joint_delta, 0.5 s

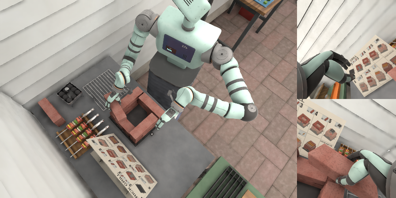R joints 22 12 -13 117 37 -116 92, 489 -170 197, 14 26 -95, 88 -47 0, 51, tips 12 9 105, 20 72 105, 5 72 105. L joints 73 65 -63 130 55 -87 106, 501 132 366, 41 -7 -91, -89 15 -42, 24, tips 13 -21 105, 20 -57 105, 5 -57 106. Torso joints 316. Base. Camera 805 186 1295, -39 -17 -91, -52 85 6

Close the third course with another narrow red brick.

R573503449421537575432485t504538489i499480497m500480495 L500501501503501498502499t500500500i500500500m500500500 B500500500
